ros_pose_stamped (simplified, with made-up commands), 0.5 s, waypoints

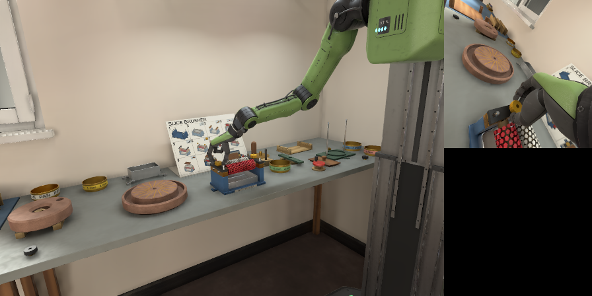R 429 -473 124, 4 -12 -99, 73 -67 11, 26, tips 15 27 124, 24 69 125, 7 68 126, -10 41 66. Base. Camera 829 452 438, -40 -88 -25, -90 42 -5
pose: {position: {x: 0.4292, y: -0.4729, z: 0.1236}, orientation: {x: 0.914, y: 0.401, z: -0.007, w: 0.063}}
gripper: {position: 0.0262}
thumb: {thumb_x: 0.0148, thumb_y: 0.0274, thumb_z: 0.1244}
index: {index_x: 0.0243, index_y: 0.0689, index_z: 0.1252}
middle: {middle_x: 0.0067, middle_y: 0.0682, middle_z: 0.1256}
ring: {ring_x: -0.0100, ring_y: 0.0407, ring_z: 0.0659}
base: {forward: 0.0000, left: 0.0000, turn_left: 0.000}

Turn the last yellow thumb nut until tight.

pose: {position: {x: 0.4298, y: -0.4744, z: 0.1239}, orientation: {x: 0.987, y: 0.159, z: -0.001, w: -0.011}}
gripper: {position: 0.0083}
thumb: {thumb_x: 0.0156, thumb_y: 0.0406, thumb_z: 0.1210}
index: {index_x: 0.0228, index_y: 0.0622, index_z: 0.1233}
middle: {middle_x: 0.0060, middle_y: 0.0597, middle_z: 0.1225}
ring: {ring_x: -0.0100, ring_y: 0.0407, ring_z: 0.0611}
